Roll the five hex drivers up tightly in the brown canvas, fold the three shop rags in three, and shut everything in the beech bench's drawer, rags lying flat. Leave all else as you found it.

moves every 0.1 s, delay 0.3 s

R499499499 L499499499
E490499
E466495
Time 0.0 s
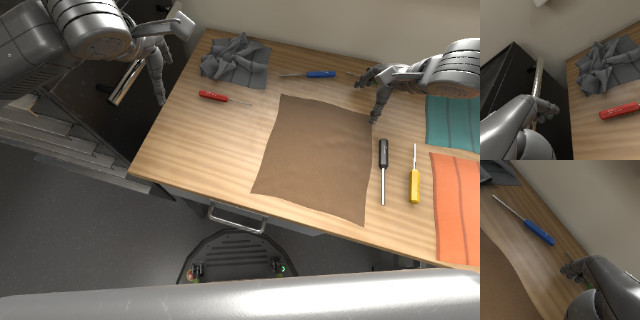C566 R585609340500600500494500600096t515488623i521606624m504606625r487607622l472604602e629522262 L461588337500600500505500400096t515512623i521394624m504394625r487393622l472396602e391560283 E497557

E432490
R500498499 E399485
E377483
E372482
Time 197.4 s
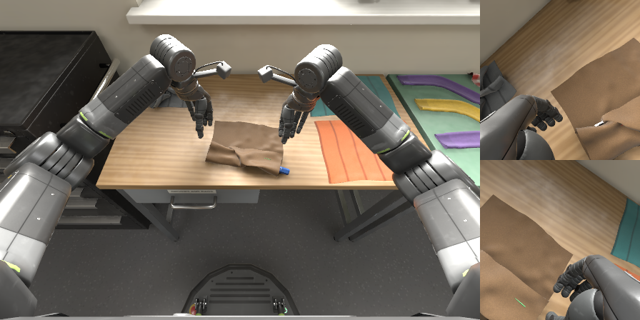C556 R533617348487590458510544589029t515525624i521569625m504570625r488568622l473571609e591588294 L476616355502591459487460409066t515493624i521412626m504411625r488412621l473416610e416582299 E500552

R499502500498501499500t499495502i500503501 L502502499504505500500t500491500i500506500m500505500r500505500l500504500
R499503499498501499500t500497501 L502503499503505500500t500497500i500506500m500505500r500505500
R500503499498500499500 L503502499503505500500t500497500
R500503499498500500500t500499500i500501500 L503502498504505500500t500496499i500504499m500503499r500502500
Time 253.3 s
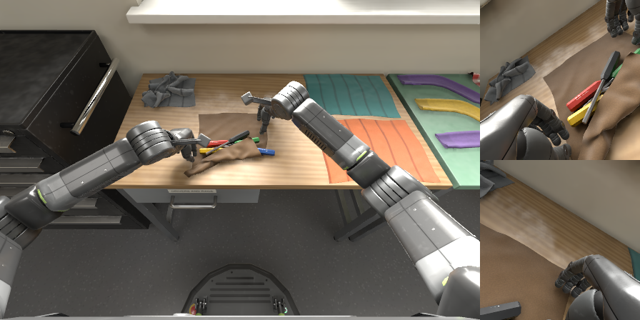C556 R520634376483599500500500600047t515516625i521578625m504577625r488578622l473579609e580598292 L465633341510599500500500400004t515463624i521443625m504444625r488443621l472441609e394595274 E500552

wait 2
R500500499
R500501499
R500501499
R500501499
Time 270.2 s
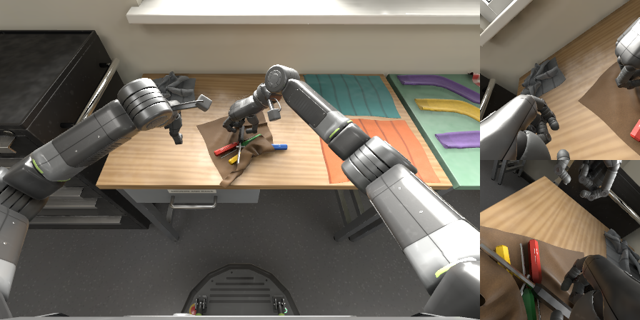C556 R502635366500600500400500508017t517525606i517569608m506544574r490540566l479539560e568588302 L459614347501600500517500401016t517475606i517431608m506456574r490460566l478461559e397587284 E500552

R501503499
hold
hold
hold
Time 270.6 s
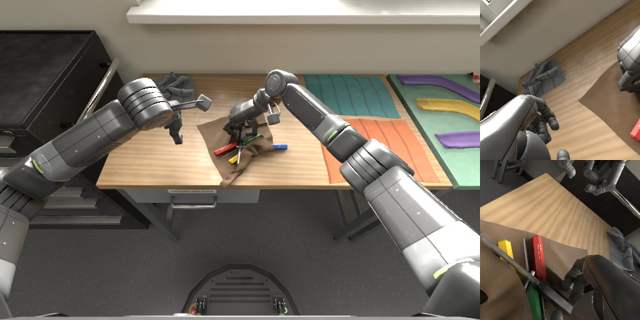C556 R503637366500600500400500508017t517525606i517569608m506544574r490540566l479539560e567589302 L459614347501600500517500401016t517475606i517431608m506456574r490460566l478461559e397587284 E500552

Rt501504500i501496500
Rt501505500i501495500
Ri501495500
Ri500495500
Rt500502500i500495500
Rt500502500i501495500
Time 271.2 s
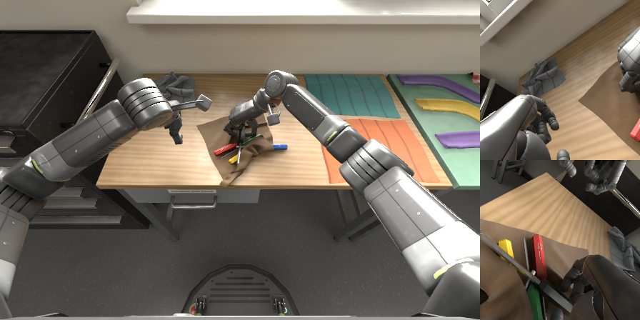C556 R503638366500600500400500508011t518528606i518565608m506544574r490540566l479539560e567589301 L459614347501600500517500401016t517475606i517431608m506456574r490460566l478461559e397587284 E500552

Rt500499499i500499499
Rt500504498i501495497m500500499r500501499l500500499
Rm500500497r500500497l500500497
Rm500500497
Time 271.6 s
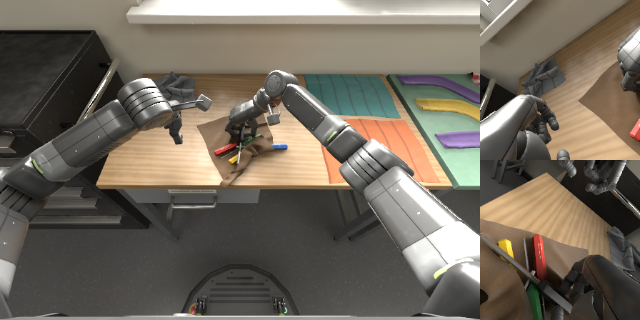C556 R503638366500600500400500508008t518530607i518561608m506543574r490540566l479539560e567589301 L459614347501600500517500401016t517475606i517431608m506456574r490460566l478461559e397587284 E500552

Rm500500497r500500497l501500497
Rt500504498i500494498m500500497r500500497l501501498
Rt500505498i501493498m500500497l501501498
Ri501493497m500500497r500501498l500501498
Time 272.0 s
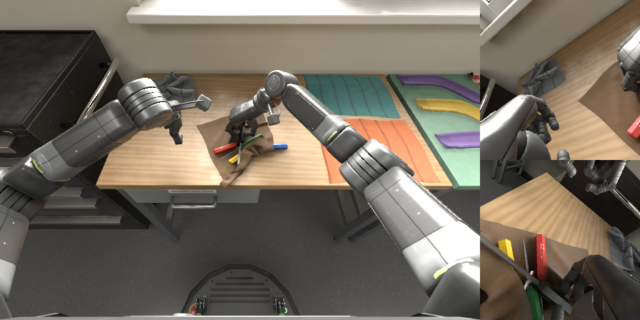C556 R503638366500600500400500508006t518531606i518560608m506544571r490540563l478539557e567589301 L459614347501600500517500401016t517475606i517431608m506456574r490460566l478461559e397587284 E500552

R500498499t500506497i501492496m500500497r500501498l500500498
R500497499
R500494499t501507496i502491495m500500497r500501498l500501498
R501491499
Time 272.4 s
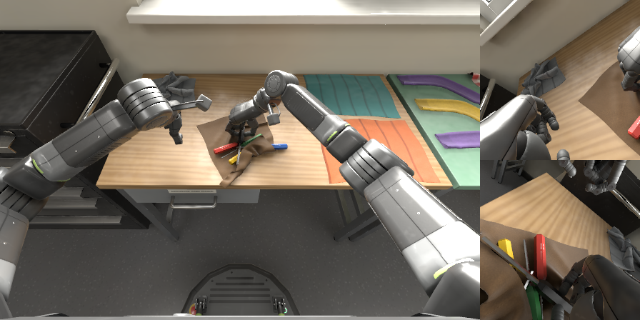C556 R503638366500600500400500508005t518532607i518560608m506544567r490540560l479540554e567589302 L459614347501600500517500401016t517475606i517431608m506456574r490460566l478461559e397587284 E500552

R501489500m500501498r500501498
R501488499
R501488499
R501489499t500507497m500501499r499501499l500500499
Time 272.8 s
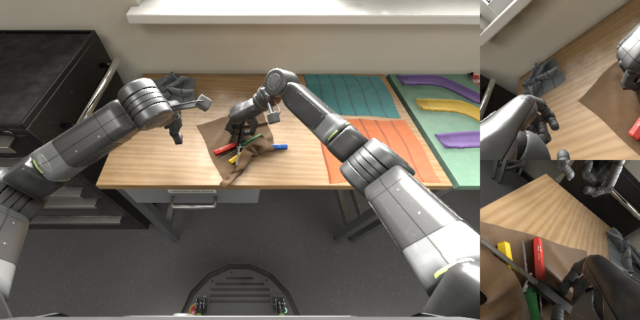C556 R503635366500600500400500508005t518532606i518560608m506544564r490541558l478541552e568588302 L459614347501600500517500401016t517475606i517431608m506456574r490460566l478461559e397587284 E500552

R500490499
R500492499
hold
hold
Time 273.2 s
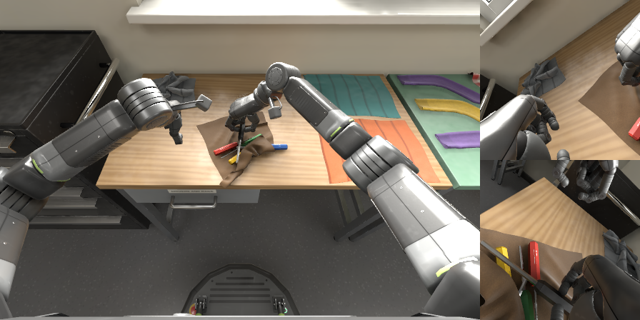C556 R503631366500600500400500508006t518532607i518560608m506545563r490542557l478541551e569587302 L459614347501600500517500401016t517475606i517431608m506456574r490460566l478461559e397587284 E500552

R501498499
R503496500500501500500
R507494502500503500500
R512490504500505500500
